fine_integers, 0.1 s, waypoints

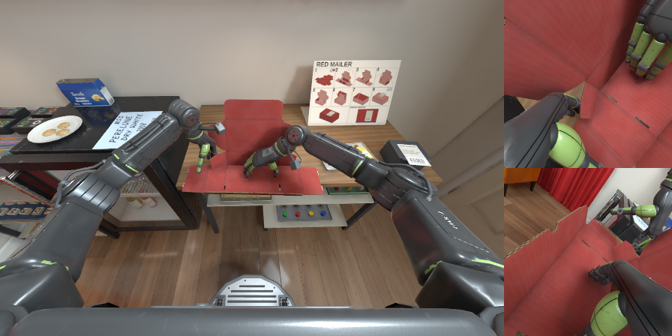R 515 -37 835, 2 3 -100, 0 100 3, 96, tips 15 -12 122, 21 106 124, 4 107 126, -12 107 122, -28 104 102. L 526 172 887, -40 12 -91, -87 27 42, 96, tips 15 12 123, 21 -106 124, 5 -106 125, -13 -107 122, -28 -104 102. Base. Head 0 50. Camera 98 0 1377, 64 0 -77, 0 -100 0
51495,-3685,83500,1,31162,499,9600,1480,-1215,12218,2136,10586,12414,412,10658,12553,-1228,10661,12170,-2773,10446,10193,52590,17194,88748,16872,-22829,-5052,9600,1482,1219,12294,2080,-10638,12391,450,-10595,12492,-1267,-10708,12173,-2801,-10402,10242,0,0,0,11,8733

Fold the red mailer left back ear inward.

51111,-3941,81890,-171,31373,222,8796,1215,-646,12297,2135,10620,12422,604,10279,12776,-1225,10736,12114,-2772,10440,10197,50177,14066,88671,17100,-24612,-2722,9600,1469,1225,12291,2057,-10572,12453,446,-10600,12487,-1265,-10709,12192,-2842,-10438,10189,-5,5,1,56,8715
